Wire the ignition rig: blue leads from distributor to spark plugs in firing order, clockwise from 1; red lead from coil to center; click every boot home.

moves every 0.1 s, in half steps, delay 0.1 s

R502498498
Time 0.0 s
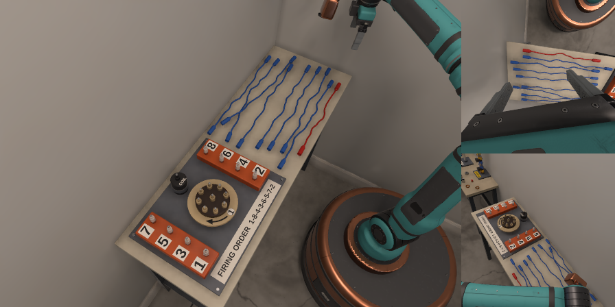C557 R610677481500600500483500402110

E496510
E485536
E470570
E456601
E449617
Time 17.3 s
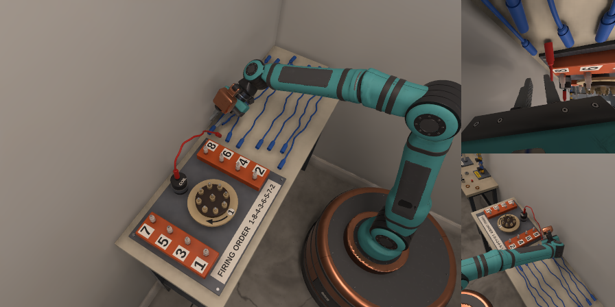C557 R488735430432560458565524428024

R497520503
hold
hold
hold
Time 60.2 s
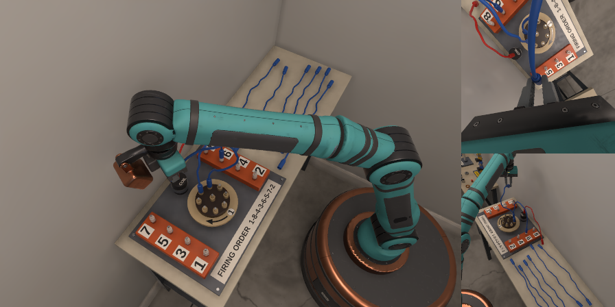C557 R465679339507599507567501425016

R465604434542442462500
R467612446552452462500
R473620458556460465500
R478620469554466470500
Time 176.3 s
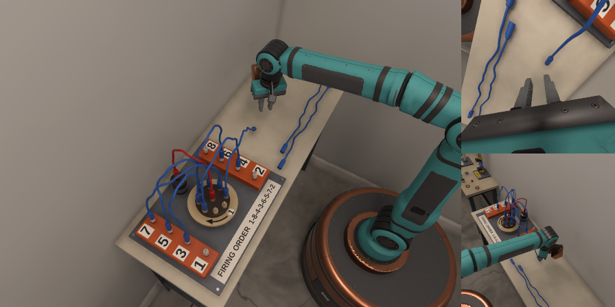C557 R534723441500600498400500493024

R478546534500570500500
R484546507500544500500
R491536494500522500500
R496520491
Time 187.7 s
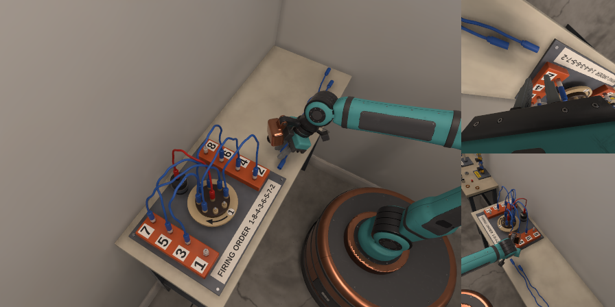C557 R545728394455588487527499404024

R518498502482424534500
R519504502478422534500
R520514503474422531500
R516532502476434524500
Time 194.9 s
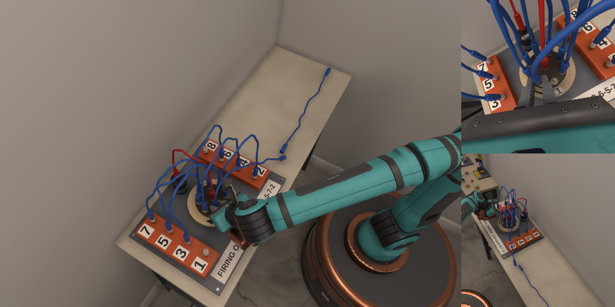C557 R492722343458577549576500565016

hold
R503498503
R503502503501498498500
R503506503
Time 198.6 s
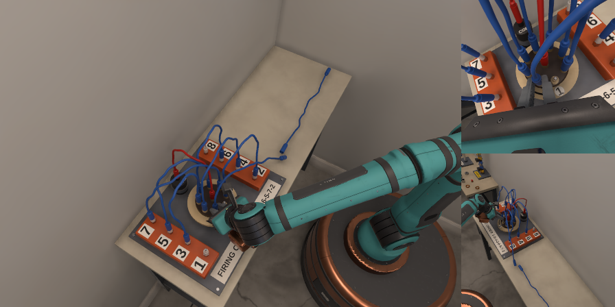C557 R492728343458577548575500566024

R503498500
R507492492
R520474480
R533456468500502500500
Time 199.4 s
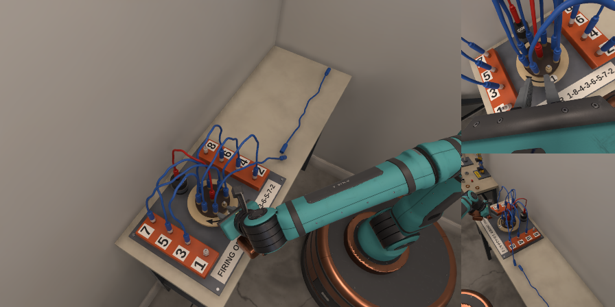C557 R502720336464579550581500558024

R583498518472588487500
R588506527466600490500
R590510534464608494500
R589510535463608500500
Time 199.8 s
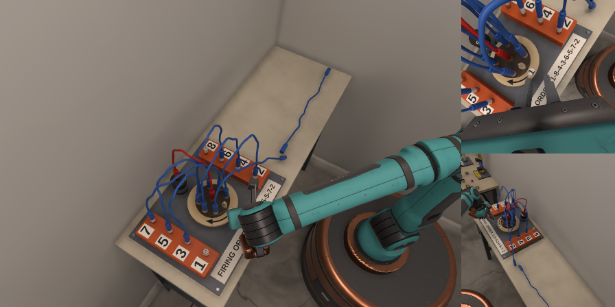C557 R518721340500590543600501498024

R588510536464608506500
R588510537465608512500
R587508537467608515500
R583508537472606520500
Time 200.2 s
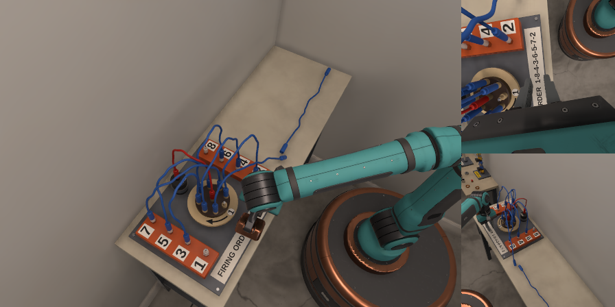C557 R531722346513597521583501444024

R581508537475604524500
R578508539481602526500
R574508544486604527500
R565508551493606526500
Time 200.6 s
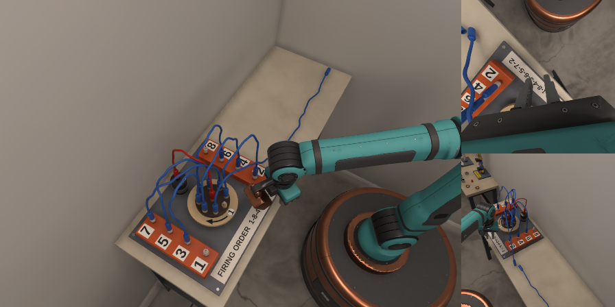C557 R544724353505600502533500406024

R558508559498608523500
R552508564502610521500
R545510568506612516500
R538510575506612513500
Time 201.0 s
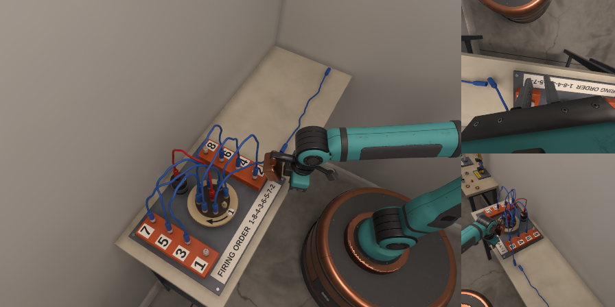C557 R555726365492600503459500409024

R529508579507612508500
R523508583506612503500
R520506586507612502500
R518504588504612501500
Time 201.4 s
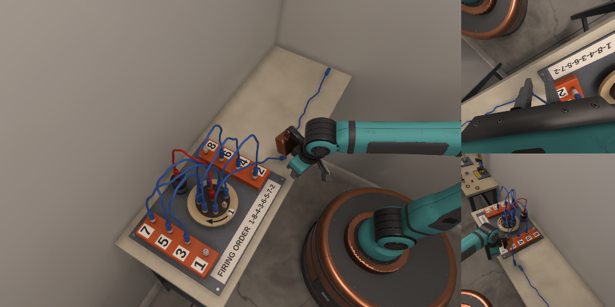C557 R558728377494599510415500447024

R515502589504612500500
R511500591503612499500
R506498593500610498500
R502502592498608500500
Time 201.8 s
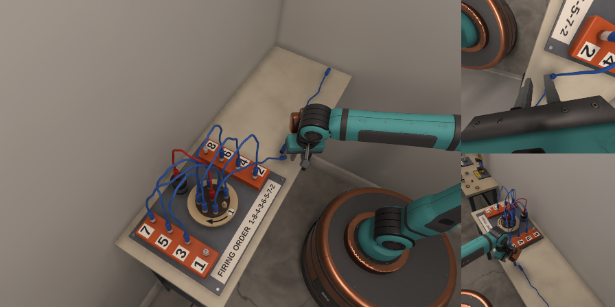C557 R560729393501599512401500512024

R496510585498604500500
R491524567498592501500
R484538541497568499500
R483542518500542500500
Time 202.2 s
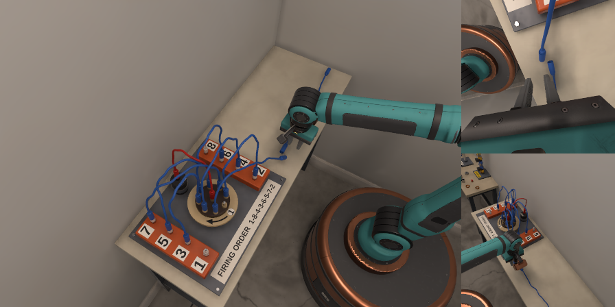C557 R558733406507600507425500566024

R486536502500520500500
R493522496
R499510496
hold
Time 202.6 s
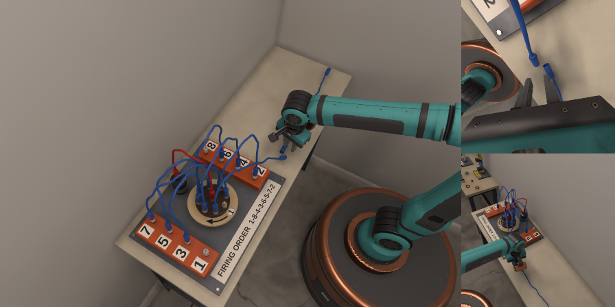C557 R557737406507599507429500571024

R500500500
hold
hold
hold
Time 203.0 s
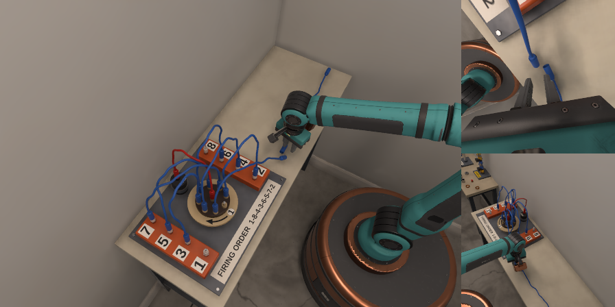C557 R557738406507599507429500570024

hold
R501498496
hold
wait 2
R494516491501498499500
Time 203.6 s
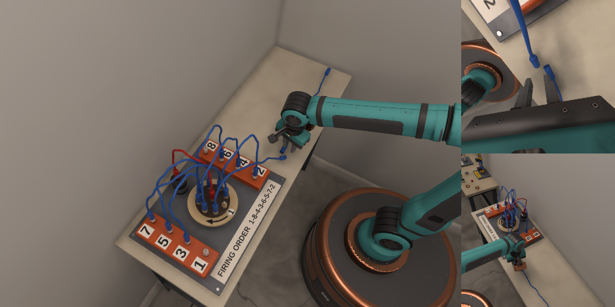C557 R557738405507599507429500570024

R487534484
R483546480501498499500
R485544481
R490532487
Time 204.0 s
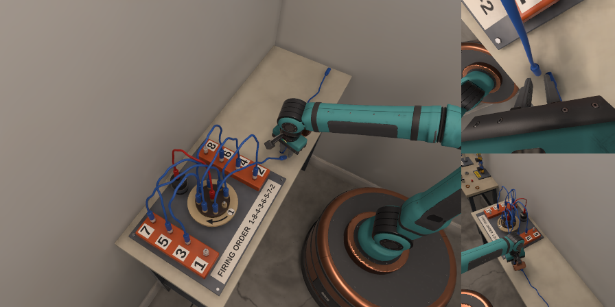C557 R554744403508599508428500570024

R494520491
R497508494
R500502497500500500496
hold
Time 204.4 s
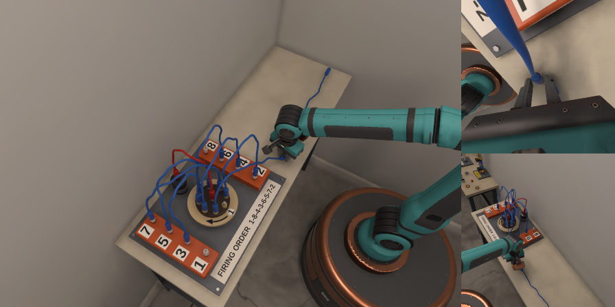C557 R553748402508599508428500570020

R500498500500500500480
hold
R501498499
hold
hold
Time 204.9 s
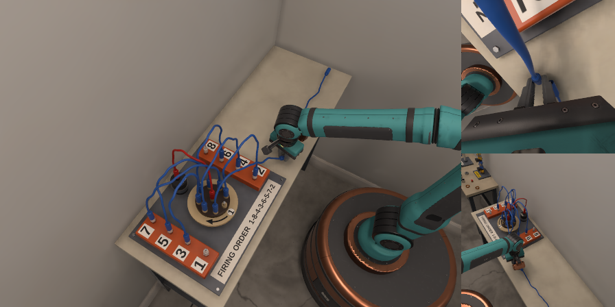C557 R553748402508599508428500570016

R506472506
R507442510497498503500
R500402511493498507500
R487376507490496510500
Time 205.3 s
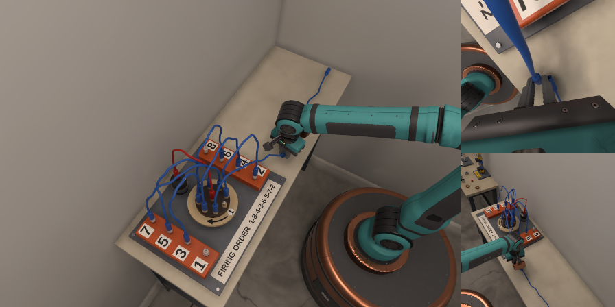C557 R554740403507600506428500569016

R470360498487496512500
R459354492484494515500
R448356485481494518500
R440356485479494519500
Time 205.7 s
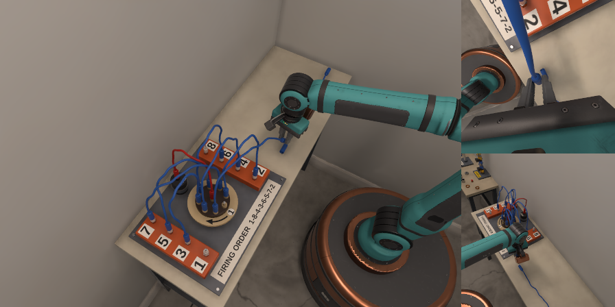C557 R547715402498600498426500567016

R428362486478494520500
R417368491476494521500
R402382500474494522500
R390400510473494521500
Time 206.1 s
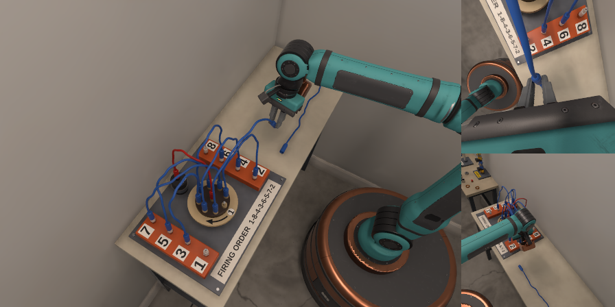C557 R533692401487598484423500564016

R380426519473492520500
R375454525475492520500
R373488527473494521500
R374520524473494521500
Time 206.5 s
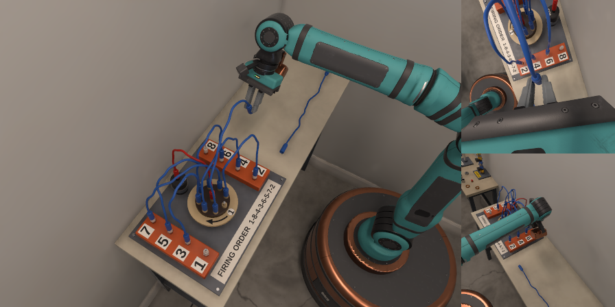C557 R509683405475591467420500560016

R382560517471494522500
R394592509473494520500
R411618500477496519500
R424628493480496517500
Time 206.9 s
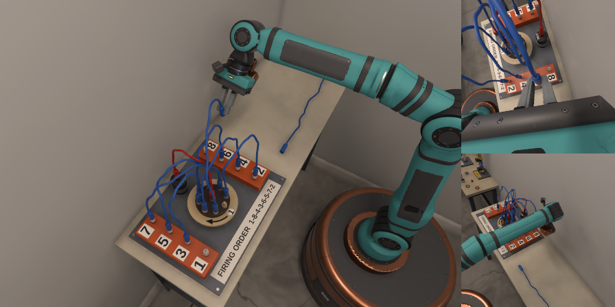C557 R493696407468583454418501557016

R440628484485496513500
R451620475488498508500
R469600475
R483576478
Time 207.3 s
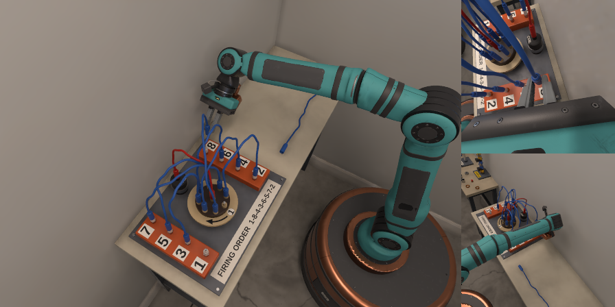C557 R483717404464577447417500556016

R494550487
R500532493
hold
R501504497
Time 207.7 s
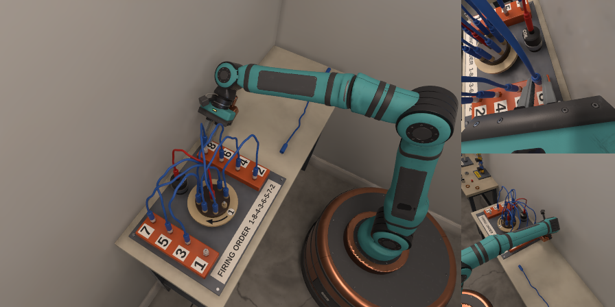C557 R483725403464577447417500556016

hold
hold
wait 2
R502502499
R502506499
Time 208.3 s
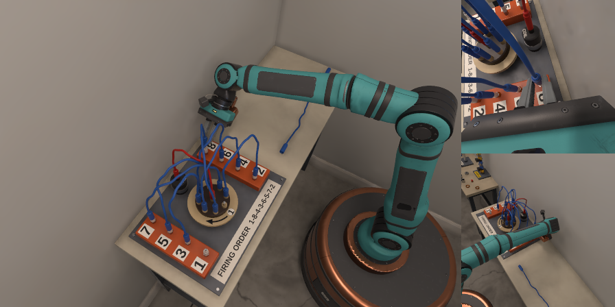C557 R482725402464577447417500556016

R502510499
R503512498
R503512498
R503510498
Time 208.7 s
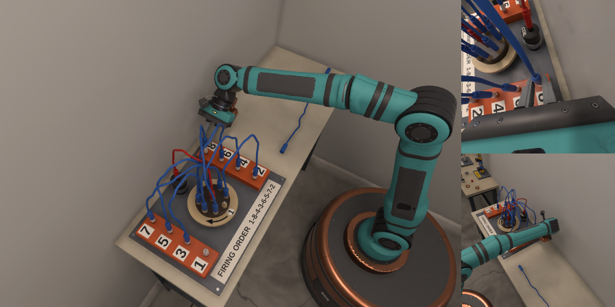C557 R482727402464577447417500556016

R501510497
R501510497
R501512497
R502514499
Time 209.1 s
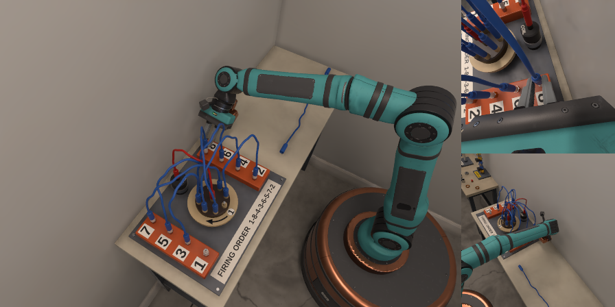C557 R482729402464576446417500556016

R501518497
R501520497
R501520497
R499524496
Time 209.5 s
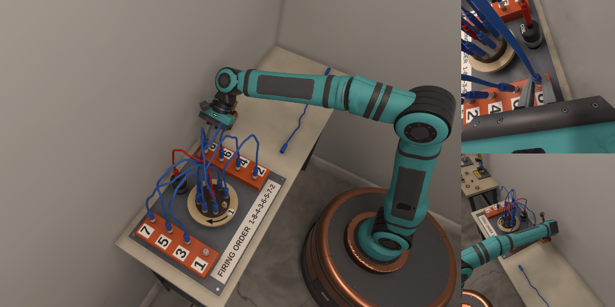C557 R482729402463576446417500556016

R499528496
R498532494
R498532494
hold
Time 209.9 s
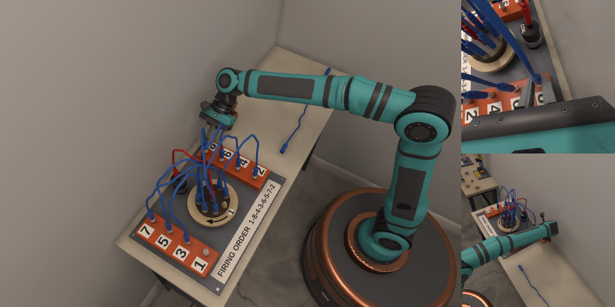C557 R482730402462575446417499556016

R502498499502500499500
R502496499503500498500
hold
hold
